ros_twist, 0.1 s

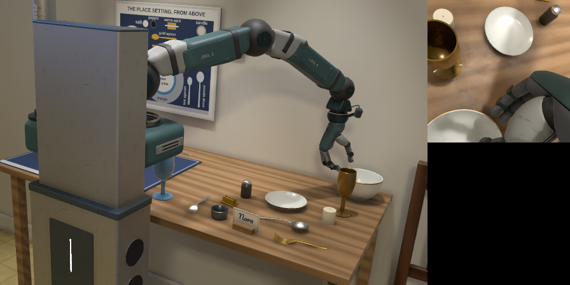R 620 -398 117, 31 -51 -80, -43 67 -60, 31, tips 15 24 124, 21 70 125, 4 70 126. Base. Camera -804 -706 583, 84 46 -29, 50 -87 6

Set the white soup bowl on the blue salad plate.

twist: {linear: {x: -0.002, y: 0.003, z: -0.150}, angular: {x: 0.00, y: 0.00, z: 0.00}}
gripper: {position: 0.031}
thumb: {thumb_x: 0.000, thumb_y: 0.000, thumb_z: 0.000}
index: {index_x: 0.000, index_y: 0.000, index_z: 0.000}
middle: {middle_x: 0.000, middle_y: 0.000, middle_z: 0.000}
cmd_vel: {linear: {x: 0.000, y: 0.000}, angular: {z: 0.00}}
